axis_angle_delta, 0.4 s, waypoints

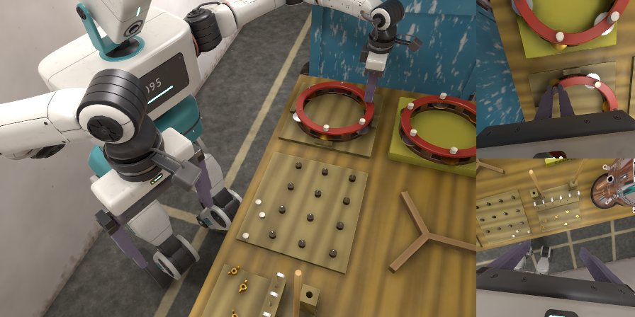R 470 -200 318, 0 0 -100, 0 -100 0, 128. L 421 532 62, 0 0 -100, 37 -93 0, 14. Base. Camera 782 -298 820, -50 41 -76, 72 69 -11

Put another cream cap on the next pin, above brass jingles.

left position: 0.0 0.0 -0.2; gripper: 2.9
base: 0.0 0.0 0.0
